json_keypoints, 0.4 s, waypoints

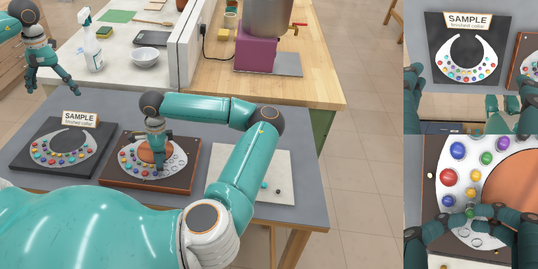R 411 -40 47, 0 0 -100, 96 29 0, 5, tips 0 -13 130, 12 11 131, -12 7 130. L 500 304 231, 0 0 -100, 0 -100 0, 126, tips 0 75 145, 12 -74 147, -12 -74 147. Base. Camera -206 -265 757, 73 11 -67, 15 -99 0
{"right": {"points": [410.5, -40.4, 167.3, 398.6, -44.0, 47.3, 422.8, -36.6, 47.4], "thumb": [0.0, -13.2, 129.7], "index": [11.5, 11.1, 130.9], "middle": [-11.5, 7.3, 130.1]}, "left": {"points": [499.7, 304.1, 351.2, 499.6, 231.0, 231.3, 499.6, 377.1, 231.2], "thumb": [0.0, 75.1, 145.4], "index": [11.5, -74.0, 146.6], "middle": [-11.5, -74.0, 146.6]}, "base": [0.0, 0.0, 0.000]}

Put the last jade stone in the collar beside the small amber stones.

{"right": {"points": [412.2, -40.1, 155.4, 401.3, -43.3, 35.4, 423.4, -36.5, 35.4], "thumb": [0.0, -11.9, 129.2], "index": [11.5, 9.6, 130.3], "middle": [-11.5, 7.9, 130.1]}, "left": {"points": [499.8, 304.0, 351.3, 499.8, 231.0, 231.3, 499.7, 377.1, 231.3]}, "base": [0.2, 0.0, 0.000]}
